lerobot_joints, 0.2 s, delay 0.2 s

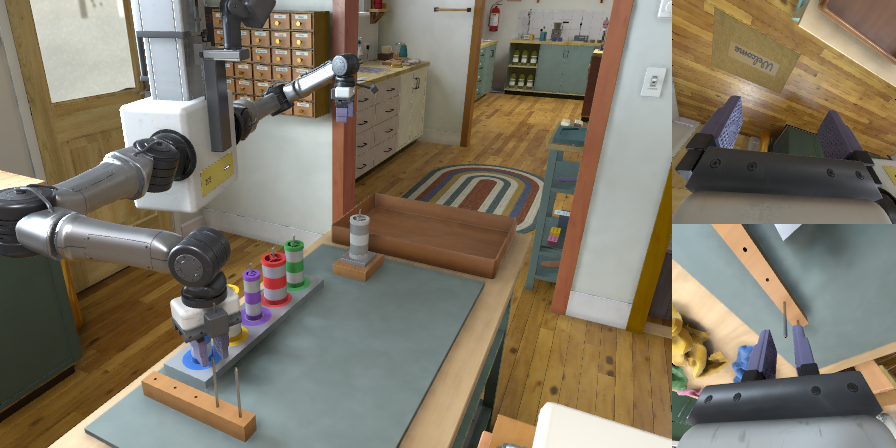R joints 67 97 -70 97 -88 87 -139, 354 -637 985, 0 0 -100, 65 76 0, 23. L joints -5 89 32 113 100 -116 24, 345 517 1135, 0 0 -100, 0 -100 0, 94. Torso joints 459. Base. Camera 698 -1266 1513, -19 90 -40, 98 21 0
{"right_j1.pos": 67.2, "right_j2.pos": 97.0, "right_j3.pos": -70.0, "right_j4.pos": 97.1, "right_j5.pos": -87.5, "right_j6.pos": 87.2, "right_j7.pos": -138.6, "right_grip.pos": 25, "left_j1.pos": -4.7, "left_j2.pos": 88.7, "left_j3.pos": 32.0, "left_j4.pos": 112.6, "left_j5.pos": 99.9, "left_j6.pos": -115.6, "left_j7.pos": 24.4, "left_grip.pos": 100, "t1.pos": 459.0, "forward.pos": 0.0, "left.pos": 0.0, "turn_left.pos": 0.0}

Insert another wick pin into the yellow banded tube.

{"right_j1.pos": 65.4, "right_j2.pos": 96.7, "right_j3.pos": -71.8, "right_j4.pos": 97.0, "right_j5.pos": -87.9, "right_j6.pos": 83.6, "right_j7.pos": -138.6, "right_grip.pos": 0, "left_j1.pos": -4.7, "left_j2.pos": 88.7, "left_j3.pos": 32.0, "left_j4.pos": 112.6, "left_j5.pos": 99.9, "left_j6.pos": -115.6, "left_j7.pos": 24.4, "left_grip.pos": 100, "t1.pos": 459.1, "forward.pos": 0.0, "left.pos": 0.0, "turn_left.pos": 0.0}
